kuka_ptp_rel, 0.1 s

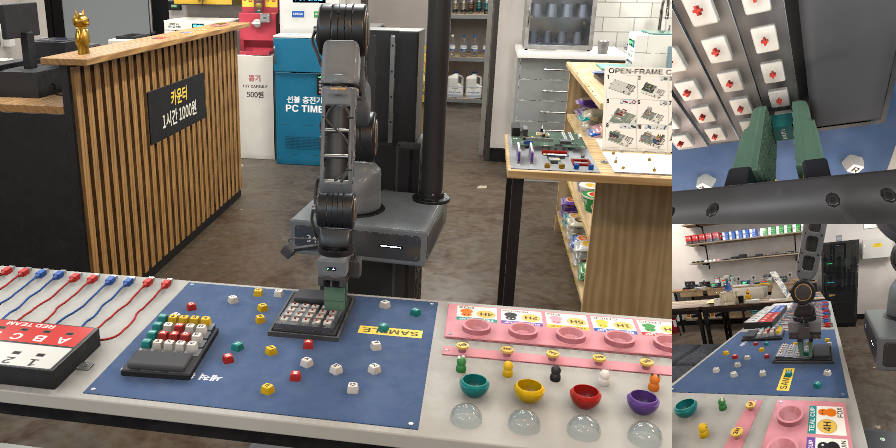R joints -10 32 135 0 13 94, 364 53 32, 0 0 -100, -100 -10 0, 17. Torso joints 462. Base. Camera 1700 434 651, -91 -26 -31, -28 96 0

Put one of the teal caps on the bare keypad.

GRIP(32.2)
